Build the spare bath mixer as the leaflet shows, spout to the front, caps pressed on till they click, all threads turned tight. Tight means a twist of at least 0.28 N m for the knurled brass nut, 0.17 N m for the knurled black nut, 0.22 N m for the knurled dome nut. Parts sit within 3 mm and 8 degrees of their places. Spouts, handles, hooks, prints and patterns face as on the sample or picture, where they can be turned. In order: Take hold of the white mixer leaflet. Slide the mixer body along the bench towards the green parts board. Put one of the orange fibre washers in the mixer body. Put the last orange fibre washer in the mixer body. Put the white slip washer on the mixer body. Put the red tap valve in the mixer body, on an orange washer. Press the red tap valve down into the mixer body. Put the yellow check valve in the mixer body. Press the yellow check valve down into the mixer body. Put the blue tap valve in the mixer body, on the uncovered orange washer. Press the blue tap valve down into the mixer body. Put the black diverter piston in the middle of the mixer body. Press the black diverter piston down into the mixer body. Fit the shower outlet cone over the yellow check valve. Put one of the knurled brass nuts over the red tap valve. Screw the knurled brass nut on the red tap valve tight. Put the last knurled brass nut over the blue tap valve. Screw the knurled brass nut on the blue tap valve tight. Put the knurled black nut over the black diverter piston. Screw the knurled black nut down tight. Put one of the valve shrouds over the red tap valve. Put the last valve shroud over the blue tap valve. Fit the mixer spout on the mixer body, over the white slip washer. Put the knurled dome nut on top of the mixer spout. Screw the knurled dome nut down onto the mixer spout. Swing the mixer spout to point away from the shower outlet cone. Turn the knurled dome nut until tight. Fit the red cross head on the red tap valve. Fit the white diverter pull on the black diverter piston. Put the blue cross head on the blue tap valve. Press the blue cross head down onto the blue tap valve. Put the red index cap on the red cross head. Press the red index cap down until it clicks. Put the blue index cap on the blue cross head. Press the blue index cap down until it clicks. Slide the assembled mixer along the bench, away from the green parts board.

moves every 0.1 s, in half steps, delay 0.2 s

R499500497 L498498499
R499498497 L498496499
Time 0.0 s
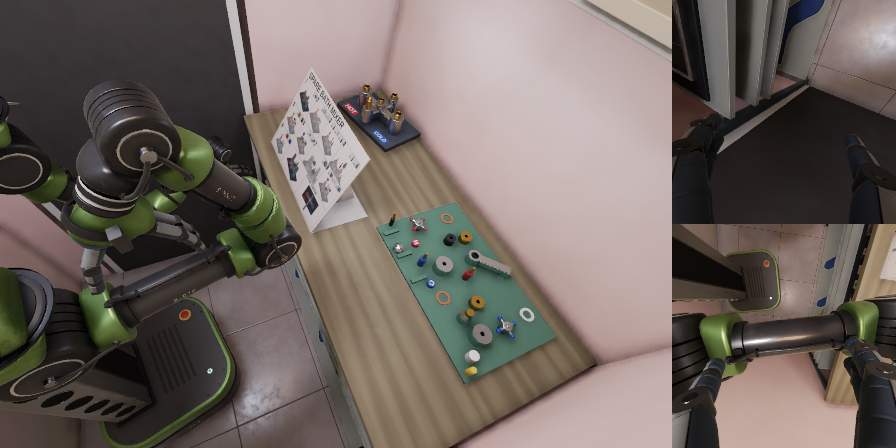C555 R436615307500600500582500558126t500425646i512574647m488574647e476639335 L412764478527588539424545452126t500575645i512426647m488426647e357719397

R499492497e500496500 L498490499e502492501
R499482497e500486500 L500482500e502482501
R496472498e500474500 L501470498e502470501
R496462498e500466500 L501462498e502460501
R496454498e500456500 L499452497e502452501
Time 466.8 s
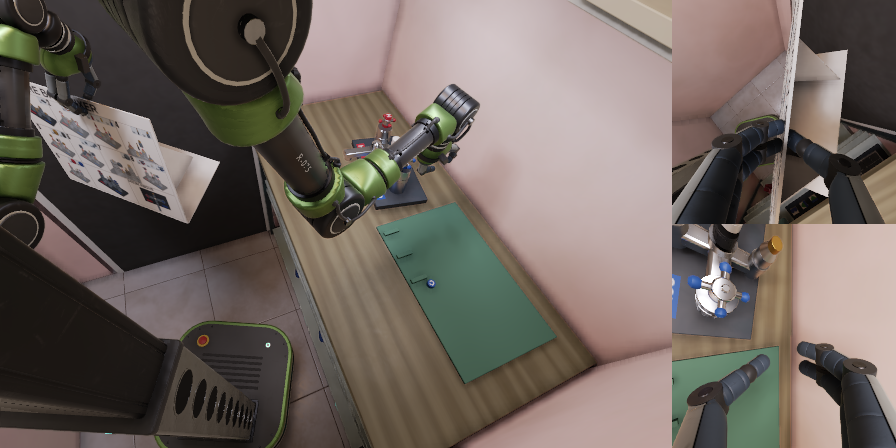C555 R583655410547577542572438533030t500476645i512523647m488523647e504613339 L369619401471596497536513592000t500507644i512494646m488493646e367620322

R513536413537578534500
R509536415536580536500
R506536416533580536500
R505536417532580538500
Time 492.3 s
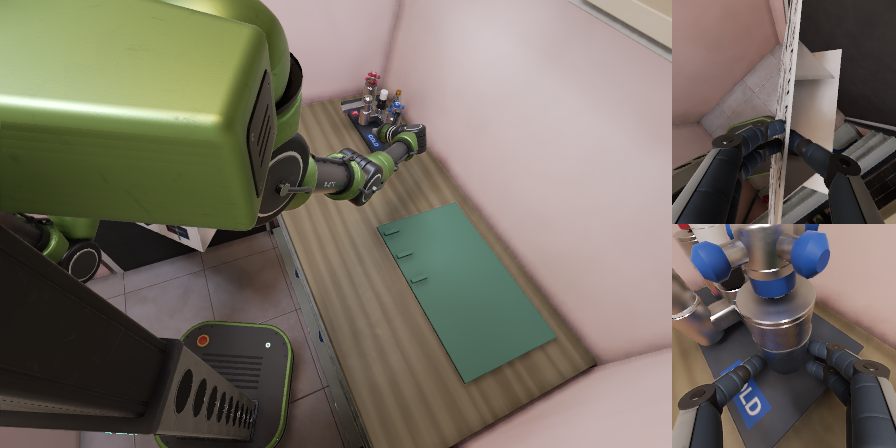C555 R562692482519563576597499476047t500469645i512535647m488531647e518633369 L374656406471596499541514590000t500507644i512494646m488493646e369660330

R495460400502504484500 L586442555500522500500
R497454392501504481500 L589444554501522498500
R492452381501506478500t500498501 L593448549501522498500
R491448375502506477500 L596450545501522498500
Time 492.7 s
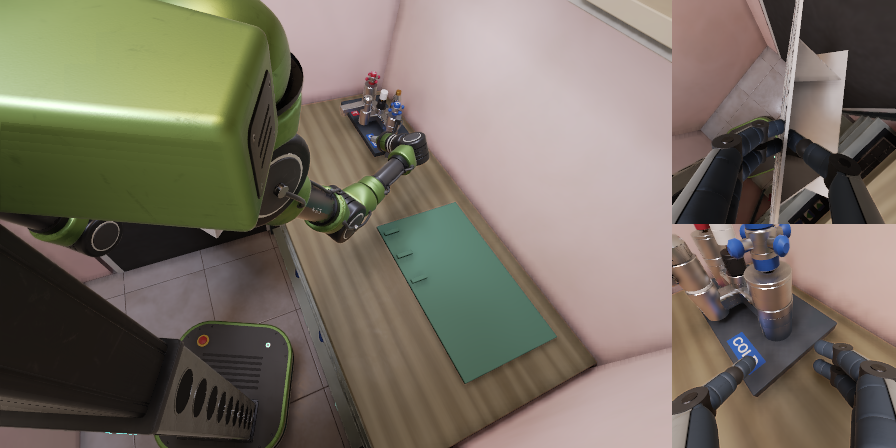C555 R561687466522561576597496475064t500460645i512541647m488540647e509646353 L388647416470595502552514584000t500507644i512494646m488493646e376656347

R491448373500508476500t500499500 L600452540501522498500
R492450374502508474500 L602454536501520498500
R496450376502508474500 L604456533501520498500
R497452374502508474500 L608458528500520500500
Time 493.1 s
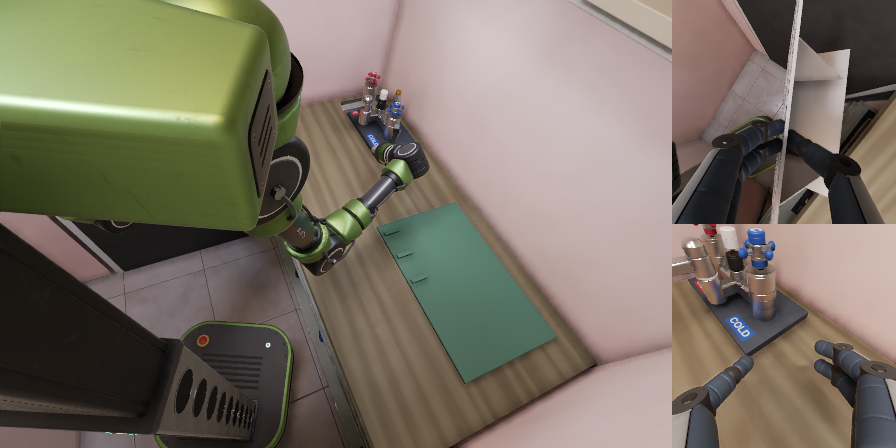C555 R560679446533558575594483472066t500458646i512541647m488540647e499656338 L404639425471596506562514577000t500507644i512494646m488493646e385650359

R500452374502508474500 L608462524501522498500
R500452374502508474500 L609464520501522498500
R501450375502508474500 L611466513501520498500
R500450377500510476500 L612466509501520498500
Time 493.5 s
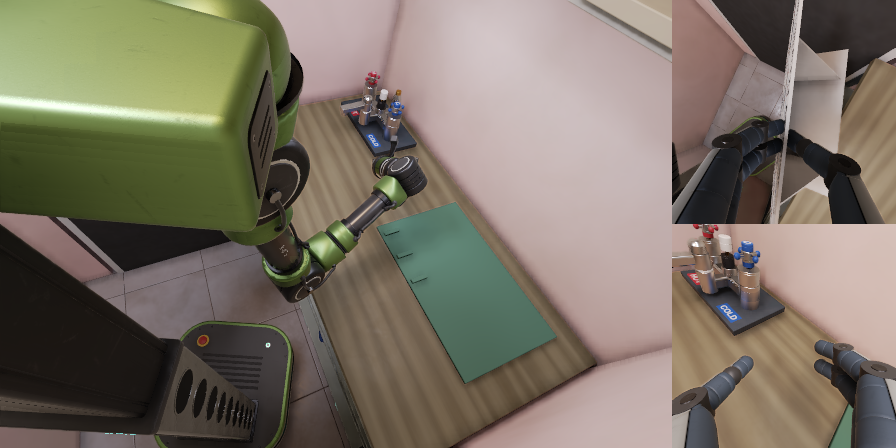C555 R560670423546551573589468467066t500458645i512541647m488540647e485660321 L424632431472596509572514568000t500507644i512494646m488493646e398641367

R499450378499510474500 L614470506501520498500
R497450382498510476500 L615472501501520498500
R493454397498508479500 L614476496501520498500
R492462418499508484500 L615480491501520498500
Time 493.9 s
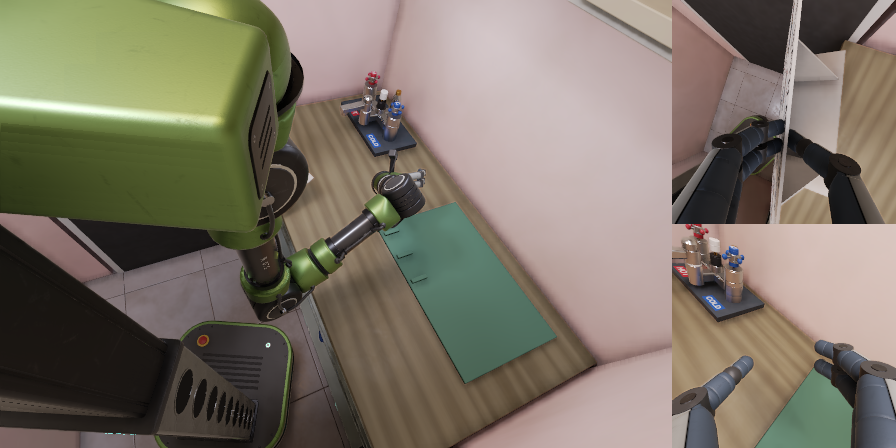C555 R561662402556543571582456462066t500458645i512541647m488540647e473661313 L443627433473596512579514560000t500507644i512494646m488493646e409634370

R495476449 L615486487501520498500
L615490484501518498500
R500494490 L616496480501518498500
R498498496 L614500476501518498500
